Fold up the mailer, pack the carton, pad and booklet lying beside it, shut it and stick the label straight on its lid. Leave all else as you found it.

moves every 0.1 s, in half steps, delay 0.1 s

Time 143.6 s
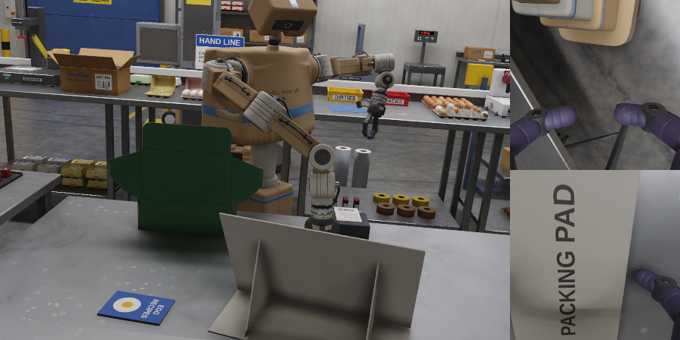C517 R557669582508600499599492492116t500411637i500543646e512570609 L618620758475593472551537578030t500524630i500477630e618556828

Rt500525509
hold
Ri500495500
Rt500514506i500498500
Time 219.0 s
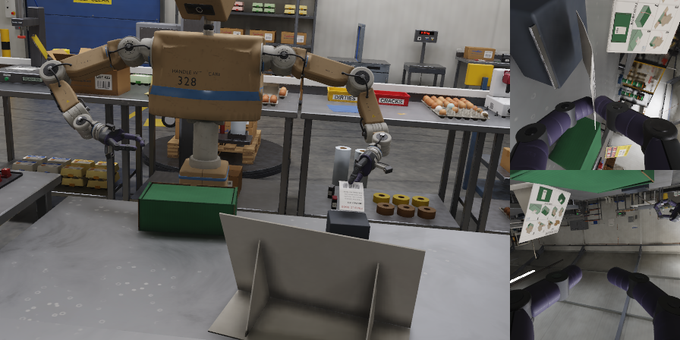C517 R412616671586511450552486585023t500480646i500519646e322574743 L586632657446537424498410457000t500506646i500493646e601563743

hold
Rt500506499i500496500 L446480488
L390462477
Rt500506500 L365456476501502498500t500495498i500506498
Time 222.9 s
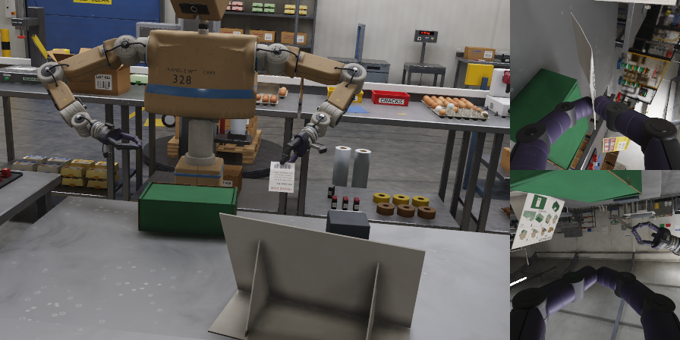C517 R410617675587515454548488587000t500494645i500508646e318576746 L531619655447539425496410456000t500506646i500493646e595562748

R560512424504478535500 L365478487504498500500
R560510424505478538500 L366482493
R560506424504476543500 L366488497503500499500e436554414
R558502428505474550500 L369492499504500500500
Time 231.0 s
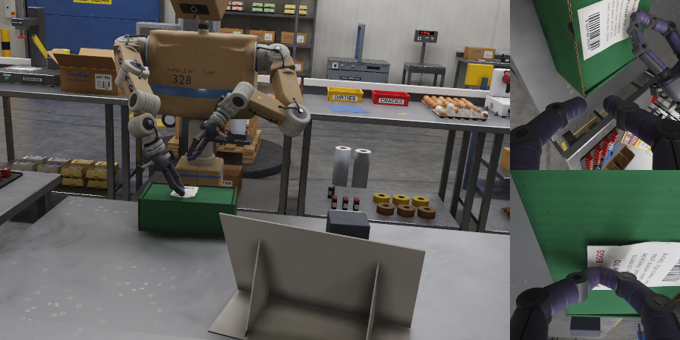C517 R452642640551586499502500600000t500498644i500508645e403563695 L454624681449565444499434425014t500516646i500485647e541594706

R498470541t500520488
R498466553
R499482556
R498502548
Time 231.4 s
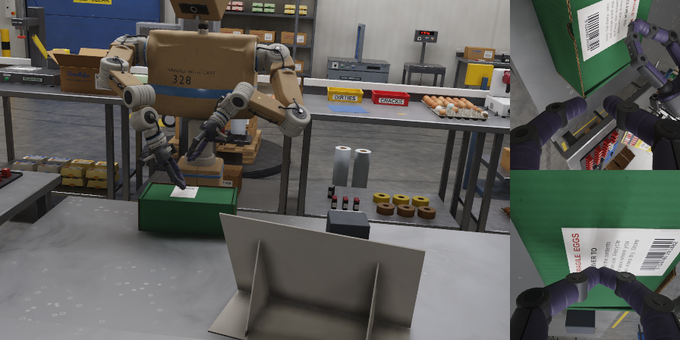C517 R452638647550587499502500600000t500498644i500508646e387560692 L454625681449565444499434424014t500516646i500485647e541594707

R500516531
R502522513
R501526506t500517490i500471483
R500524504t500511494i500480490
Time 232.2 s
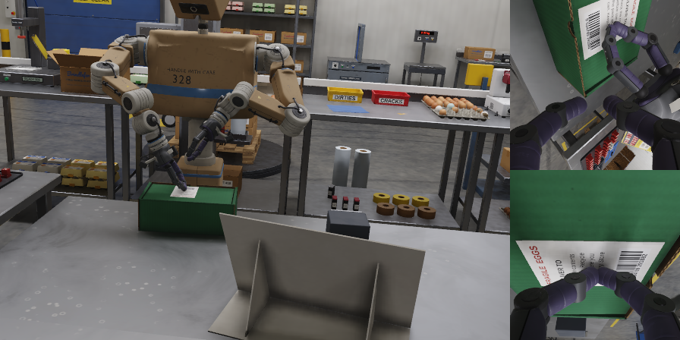C517 R452643653550586499502500600000t500496644i500507645e381565692 L454624681449565444499434425014t500516646i500485647e541594707

R501462529t500518490i500472483
R500472549t500519489i500470482
R500492547t500520488i500469480
R499510532t500521488i500468480e489506503
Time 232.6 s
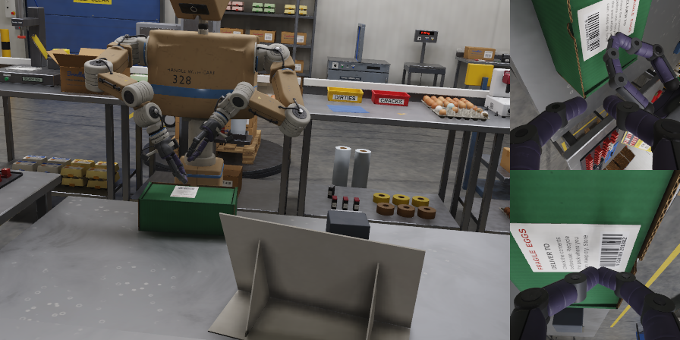C517 R452638658550587499502500600000t500497644i500507645e376563692 L454625681449565444499434425014t500516646i500485647e541594707

R501520517
R502524508
R500526504t500517490i500471483
R500524504t500511494i500480490
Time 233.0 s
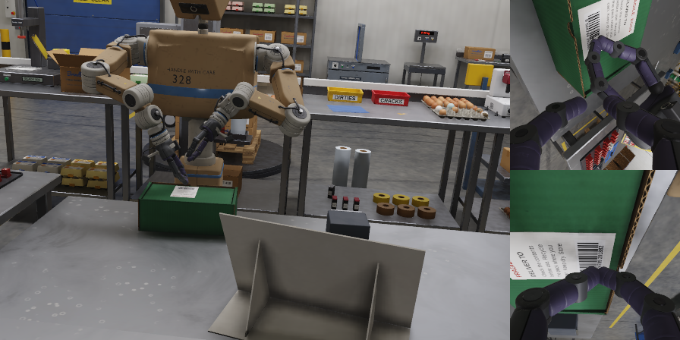C517 R452642663550587499502500600000t500498644i500508646e374565693 L454625681449565444499435424014t500516646i500485647e541594707

Rt500504497i500490495
R498512503t500511493i500480489
Rt500519488i500469480
Ri500469481
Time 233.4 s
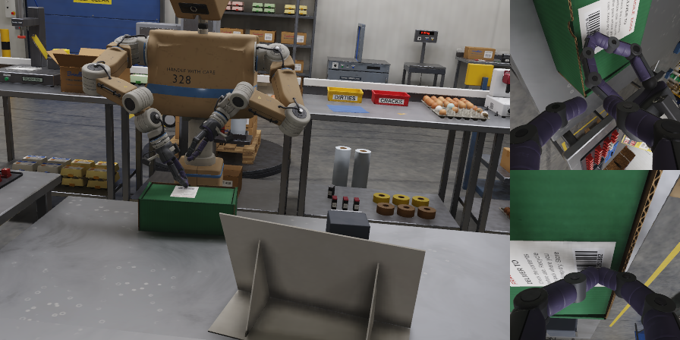C517 R452643663551586499502500600000t500497643i500508645e374567694 L454624681449565444499434425014t500516646i500485647e541594707

Rt500520489
Rt500497503i500499502
R498508503t500486503i500508502 Lt500506500i500494500
R498492503t500480502i500515501 L498486503t500513500i500487500e486482480
R496472502t500481502i500516501 L498476503e475460461
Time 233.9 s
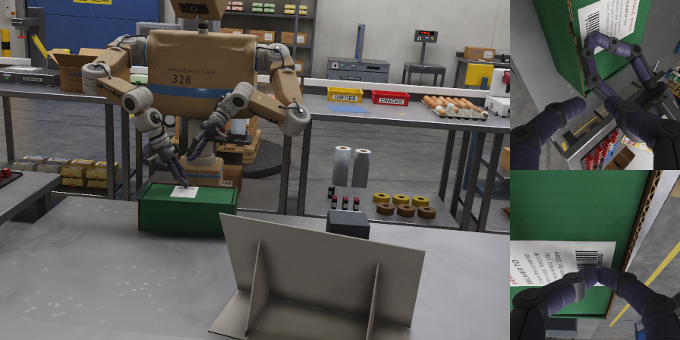C517 R452643663551586499502500600000t500494644i500509646e374567693 L454624681449565444499435424020t500519646i500482647e541594707

R489448498t500483501 L498472503e476434448
R478432498t500494500i500505500 L501474503e483416447
R463422491t500499500i500501500 L500474504e486414454
R452416490t500502500 L500474504e486422466
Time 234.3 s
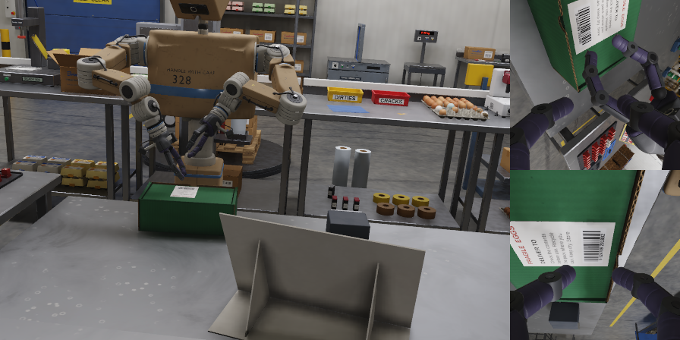C517 R449632662550587499502500600033t500474646i500523647e371561693 L454619681448565444499434425039t500529646i500472647e536582697

R451414488 L500472504e486434473
R453420488 L500474504e488442481
R471450494 L501484503e496466491
R490480501
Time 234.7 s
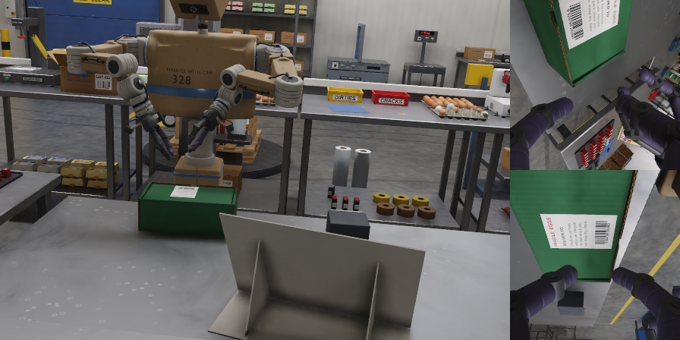C517 R439617659550587499502500600031t500476646i500523647e363551694 L454615681449565444499434425040t500529646i500472647e533567691

R501496503
hold
L501496506
hold
R502498501
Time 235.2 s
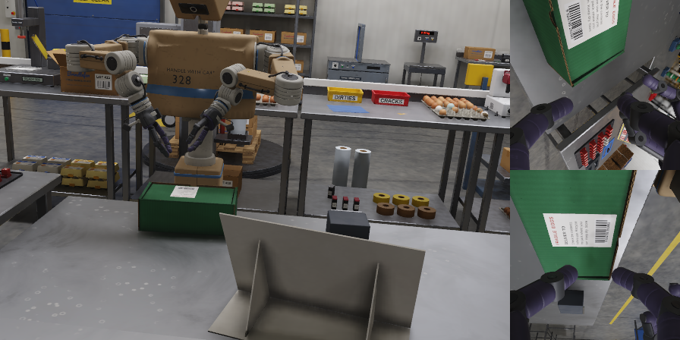C517 R438615658550587499502500600031t500476646i500523647e362549694 L454615680449565444499434425040t500529646i500472647e533565691

R503498499
hold
hold
hold
R515520488t500504500i500495500
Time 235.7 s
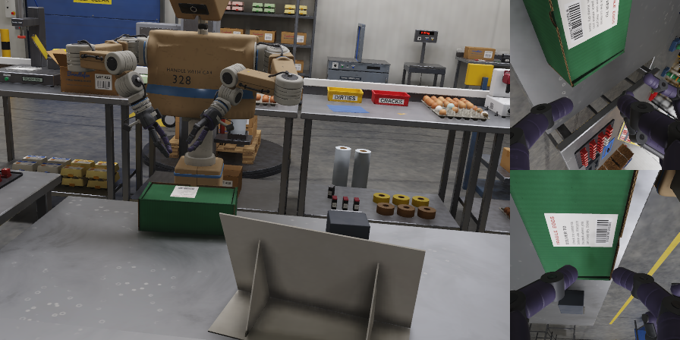C517 R438615658550587499502500600031t500476646i500523647e362549694 L454615680449565444499434425040t500529646i500472647e533565691

R528542473
R535550465t500504500i500495500
R535550465t500504500i500495500
R533550473t500504500i500495500
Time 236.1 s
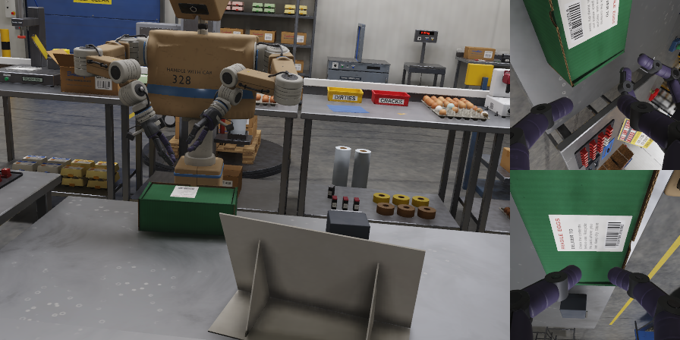C517 R442621654550587500502499600024t500479646i500520647e370553692 L454615680449565444499434425040t500529646i500472647e533565691

R529548480t500504500i500495500
R523546486t500504500i500495500
R521544489t500504500i500495500
R519542493t500504500i500495500
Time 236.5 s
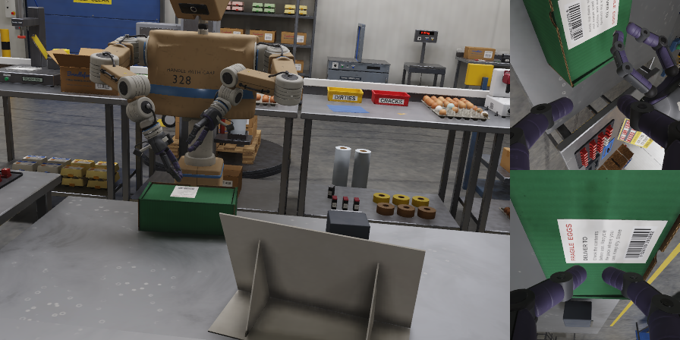C517 R449633648550587500501499600012t500485646i500513647e383558691 L454615680449565444499434425040t500529646i500472647e532565691

R514536497t500504500i500495500
R507528500t500504500i500495500
R499520502t500504500i500495500
R498510499t500504500
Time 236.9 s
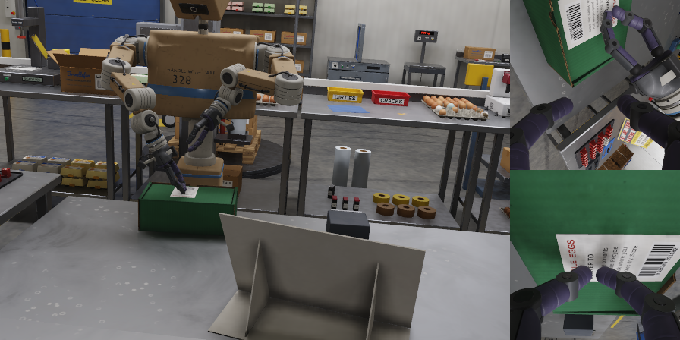C517 R452642646550587500502499600002t500490646i500508647e391562692 L454615680449565444499434425040t500529646i500472647e532565691

R496508495t500503501
R496508491t500503499i500491497
R497508489t500511494i500477489
R498512492t500518489i500466479
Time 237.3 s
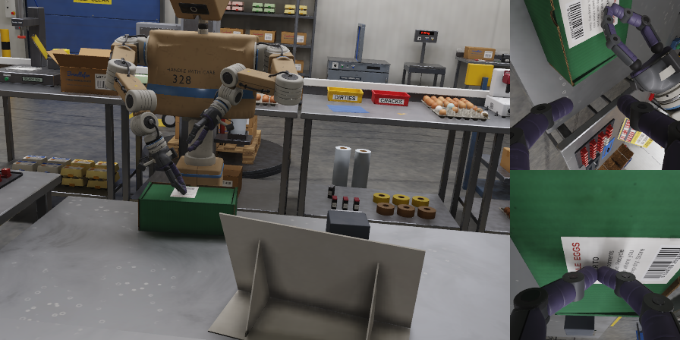C517 R453642644551586500501500600000t500495646i500508647e395562693 L454614681449565444499434425040t500529646i500472647e533565691

R497514498t500520488i500465477
R494514501i500466478
R494514501
hold
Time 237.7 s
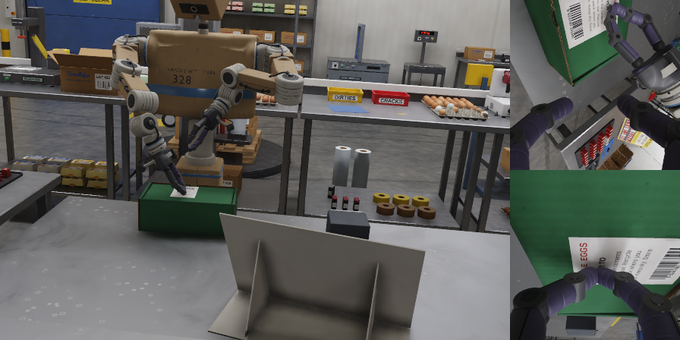C517 R453642643551586500501500600000t500496644i500506646e398563693 L454614681449565444499434425040t500529646i500472647e533565691

hold
hold
R494494501t500515491i500470482
R493474503t500500497i500489493
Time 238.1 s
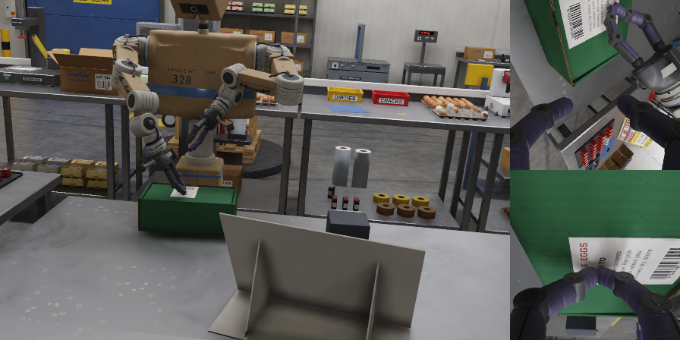C517 R453642643551586500501500600000t500496644i500506646e398563693 L454614681449565444499434425040t500529646i500472647e533565691

R487450510t500484501i500513500
R475430522t500478502i500523501
R461420530t500481502
R453416534t500489501
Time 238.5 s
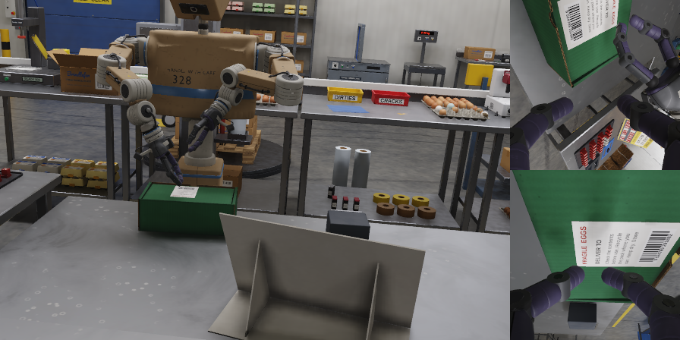C517 R449632645550587499502500600024t500478646i500519646e387558691 L454615680449565444499434424040t500529646i500472647e533565691

R450416535
R454422533 L500496504
R472452523
hold
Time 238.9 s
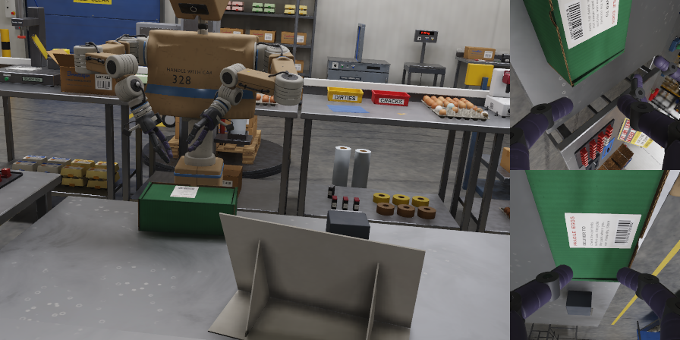C517 R440617650550587498502501600040t500472646i500528647e369550692 L454615680449565444499434425040t500529646i500472647e533565691

R500496504
hold
hold
hold
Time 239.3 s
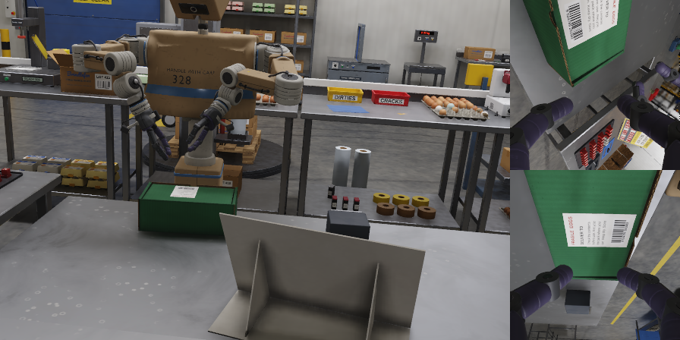C517 R438615651550587499502500600040t500472646i500528647e368549692 L454615680449565444499434424040t500529646i500472647e532565691

hold
hold
hold
hold
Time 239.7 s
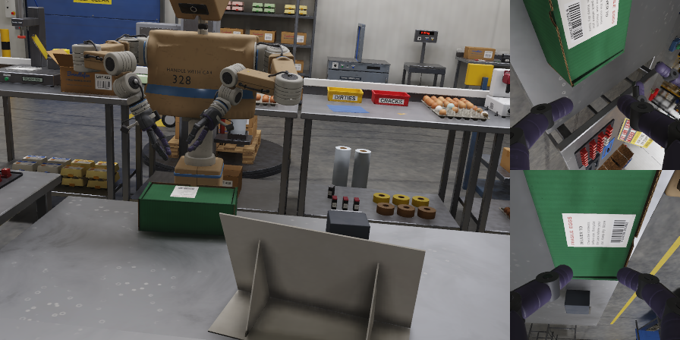C517 R438615651550587499502500600040t500472646i500528647e368549692 L454614680449565444499434425040t500529646i500472647e532565691

hold
hold
hold
hold
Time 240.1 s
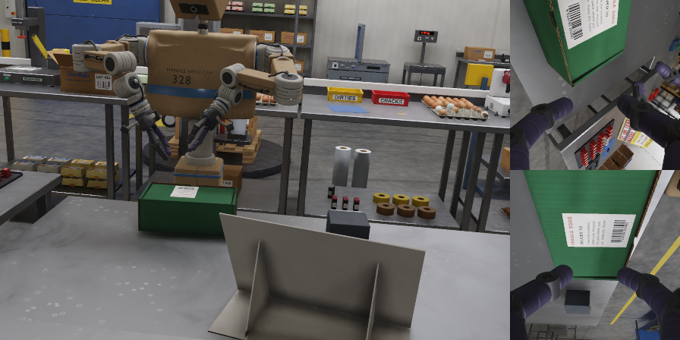C517 R438615651550587499502500600040t500472646i500528647e368549692 L454615680449565444499434425040t500529646i500472647e532565691

done
